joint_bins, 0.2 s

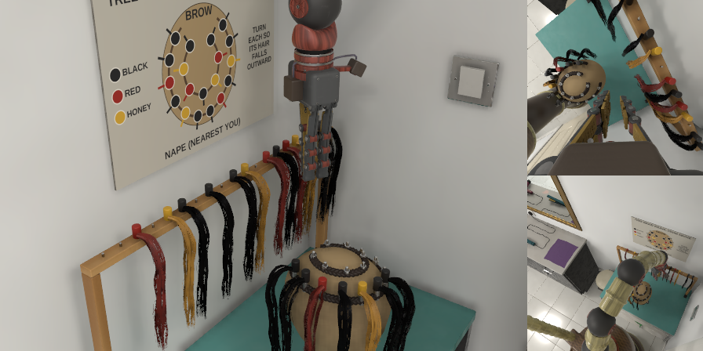R joints -2 29 33 82 0 37 -67, 637 26 1087, -1 0 -100, 94 -35 -1, 20. Torso joints 477. Base. Camera 15 746 1543, 64 -62 -45, -70 -72 0

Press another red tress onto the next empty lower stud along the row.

130 148 115 101 128 148 126 39 128 128 128 128
